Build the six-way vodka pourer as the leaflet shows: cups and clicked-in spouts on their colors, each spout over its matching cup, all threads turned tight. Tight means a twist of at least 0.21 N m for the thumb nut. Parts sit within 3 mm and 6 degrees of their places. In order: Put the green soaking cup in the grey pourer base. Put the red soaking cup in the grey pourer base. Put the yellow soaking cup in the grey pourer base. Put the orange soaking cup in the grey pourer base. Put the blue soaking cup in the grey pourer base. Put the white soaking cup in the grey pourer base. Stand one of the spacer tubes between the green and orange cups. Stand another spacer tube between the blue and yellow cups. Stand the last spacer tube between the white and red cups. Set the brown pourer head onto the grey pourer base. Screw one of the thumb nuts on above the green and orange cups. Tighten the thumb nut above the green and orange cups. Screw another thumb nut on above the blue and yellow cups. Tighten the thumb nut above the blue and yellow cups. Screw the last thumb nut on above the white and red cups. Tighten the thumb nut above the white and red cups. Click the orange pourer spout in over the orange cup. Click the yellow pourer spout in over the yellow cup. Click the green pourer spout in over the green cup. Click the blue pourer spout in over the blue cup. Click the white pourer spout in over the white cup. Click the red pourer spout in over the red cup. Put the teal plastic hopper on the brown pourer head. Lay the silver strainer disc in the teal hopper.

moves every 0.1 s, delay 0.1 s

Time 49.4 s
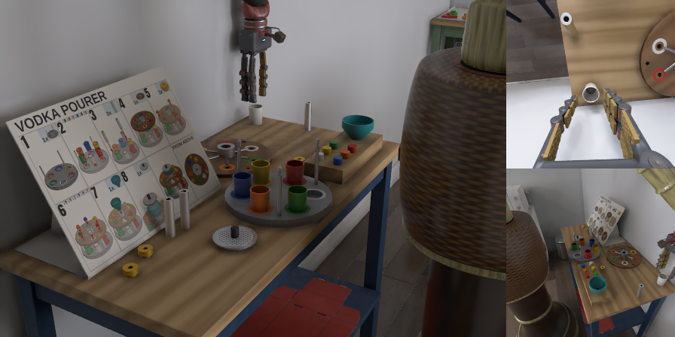C524 R500633680500600500444500417055e551503609

hold
hold
hold
R501502499
R501507499
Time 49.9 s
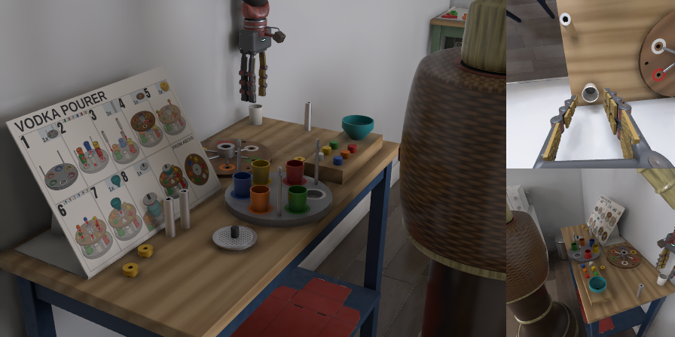C524 R500633680500600500444500417055e551503609

R501513498
R501516498500500500483
R501514498
R501508499
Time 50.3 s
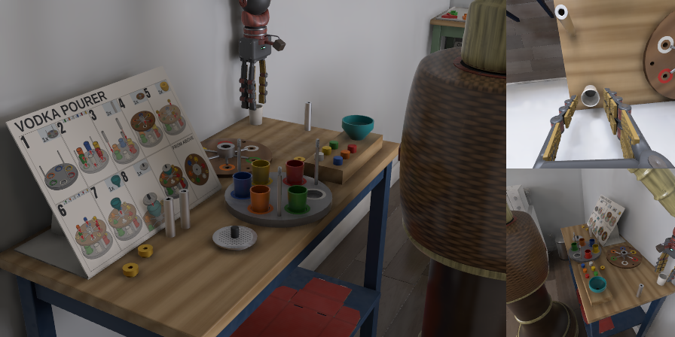C524 R500639680500600500444500417055e550507610

hold
hold
hold
R501498498
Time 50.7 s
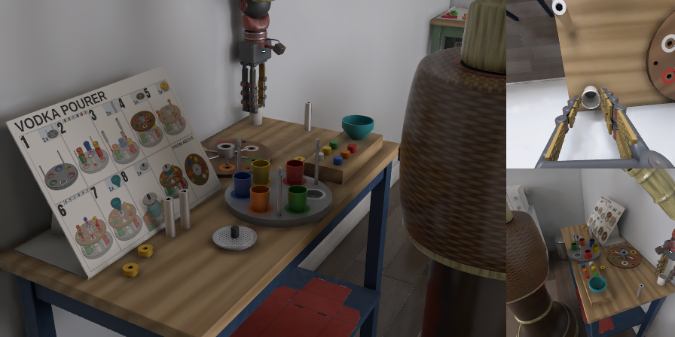C524 R500641680500600500444500417040e550509610

hold
hold
R500498498500500500497
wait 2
R501498499
hold
R501495498
R501488497
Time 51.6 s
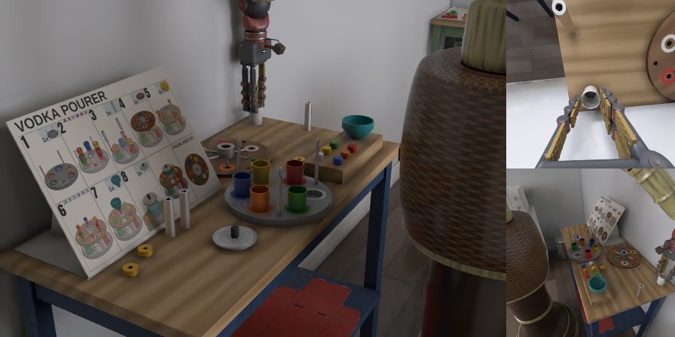C524 R500640680500600500444500417040e550509610

R503479489501502500500
R507473475501505500500
R510472460500508500500
R512472452499509500500
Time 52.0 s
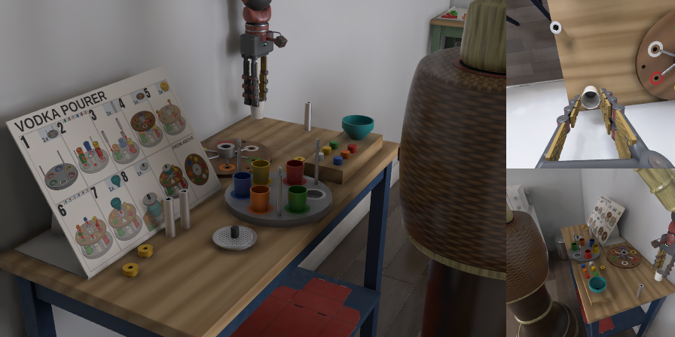C524 R502633674500600501440500420040e551500607

R513474449499509499500
R513477448499509499500
R513479447499509500500
R513480447499509500500
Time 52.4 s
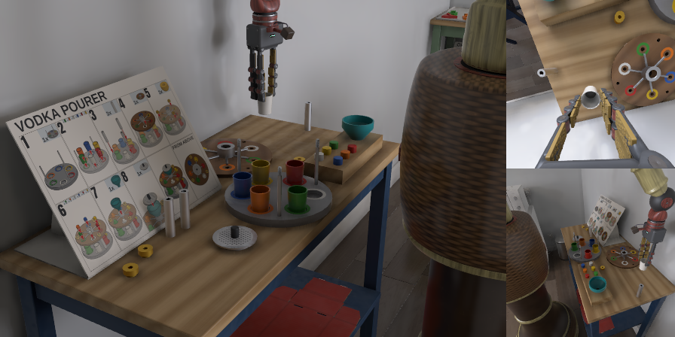C524 R507623653500600501430500428040e553480597

R513480446499509499500
R513481446499509499500
R513482446499510500500
R514482446499510500500
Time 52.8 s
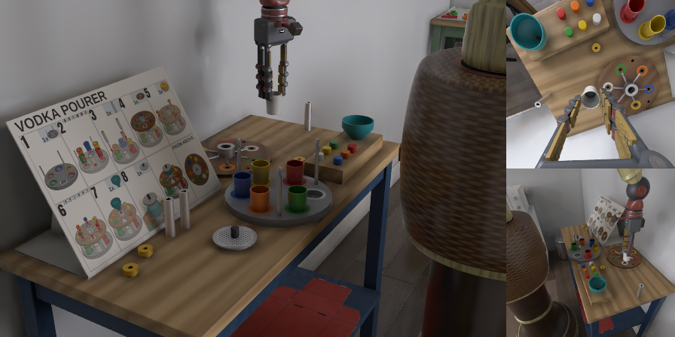C524 R513615629499600501420500440040e557462582

R514483446499509499500
R513484446499509499500
R513485445499509499500
R513485445499509500500
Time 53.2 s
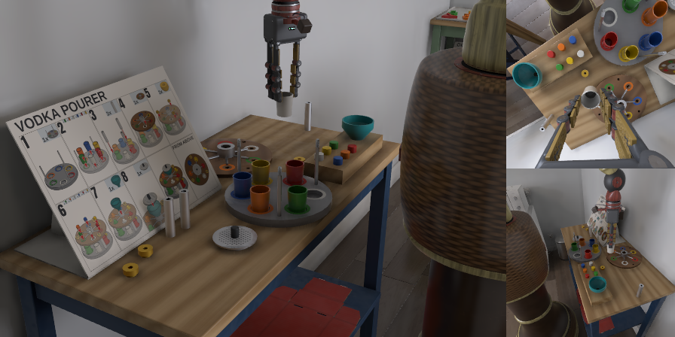C524 R517610610500600501414500449040e559454572

R514487445499509500500
R514488445499509500500
R514489445499509500500
R514491445499509499500
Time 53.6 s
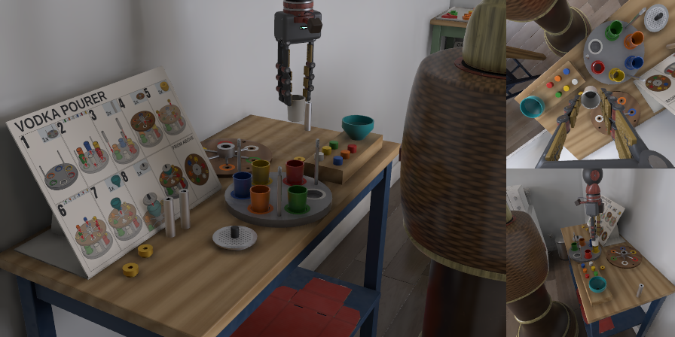C524 R523605587500600501408500461040e564445559

R513494445499509499500
R513499445499509500500
R513506451499509500500
R510514462499508500500
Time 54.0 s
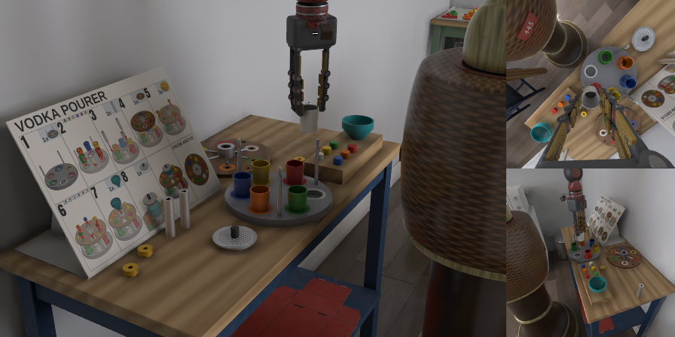C524 R528604564500600501404500473040e567439546

R506526477499505500500
R503539490
R502548498499501500500
R501549501
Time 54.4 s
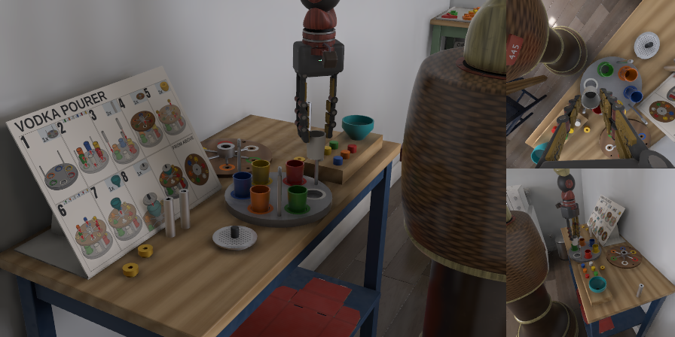C524 R530617556500600500402501479040e560445544

R501541501
R502528500
R502515500
hold
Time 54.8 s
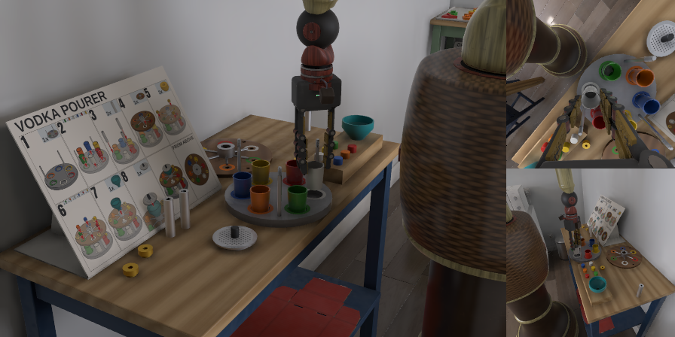C524 R530633556501600500402501480040e548460549

hold
hold
hold
hold
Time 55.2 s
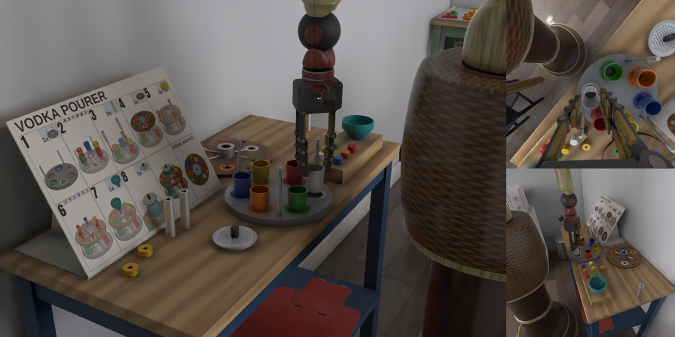C524 R530633556500600500402500480040e547461549

R501500502
hold
hold
hold
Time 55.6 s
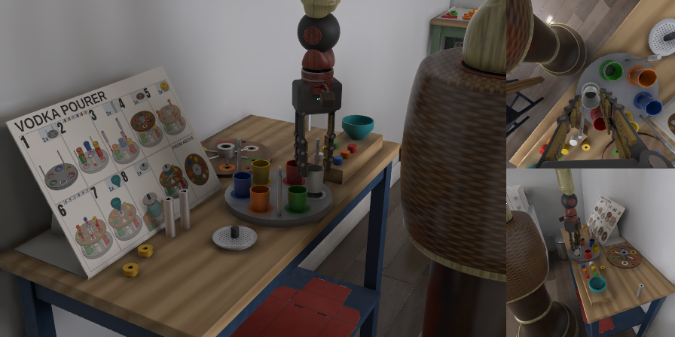C524 R530634556500600500402500480040e547461549

R501503501
R501508501
R501510501
R501509501
R501505501
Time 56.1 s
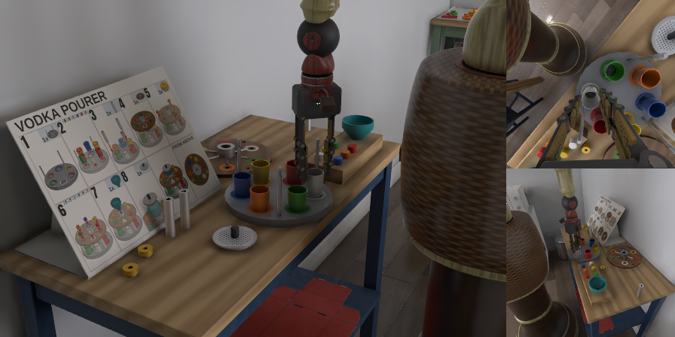C524 R530637556500600500402500480040e545464550

hold
hold
R501498500500500500515
R501497500
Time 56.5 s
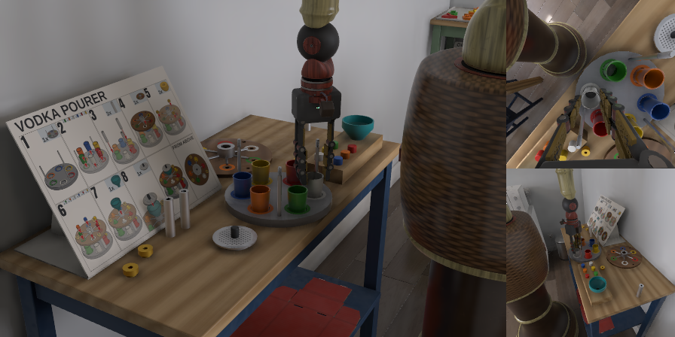C524 R530639557500600500402500480039e544466551

hold
hold
hold
R501497501
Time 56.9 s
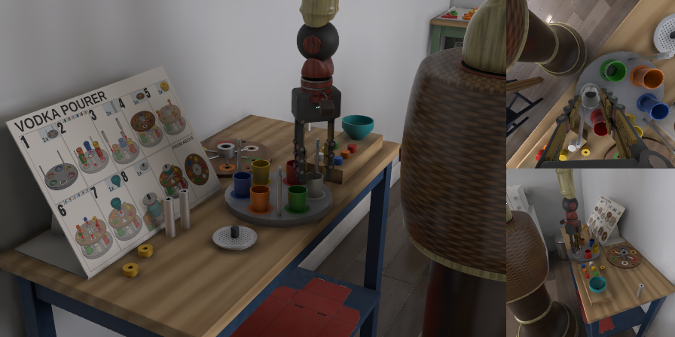C524 R530638556500600500402500480044e544465551

R501491501
R501482501
R501467500
R502454500
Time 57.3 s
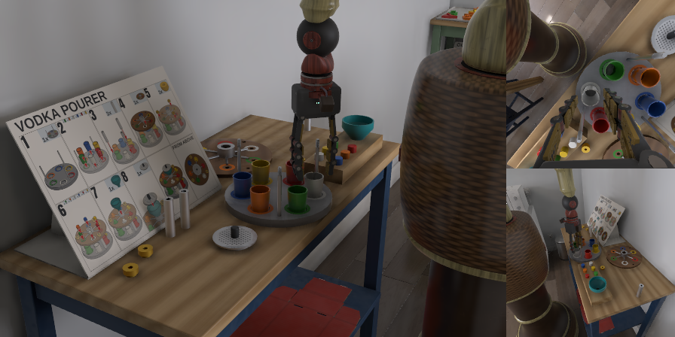C524 R530635557500600500402500480055e546462550

R501450500500499500500
R498454498500496500477
R485467493500489500500
R470480486500481499500
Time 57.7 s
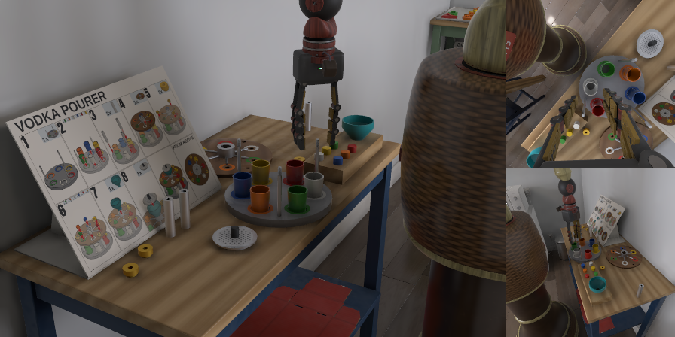C524 R529614556499600501403499476055e560445543

R457491480499475499500
R449496476499472500500
R448500474499470501500
R449502474499469501500
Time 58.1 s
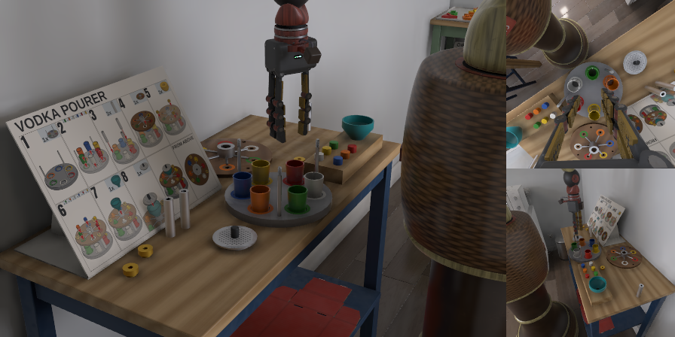C524 R511611547501600501418501443037e551447536

R450503474499469501500
R449505475499470501500
R449507475499470501500
R449508475499470501500
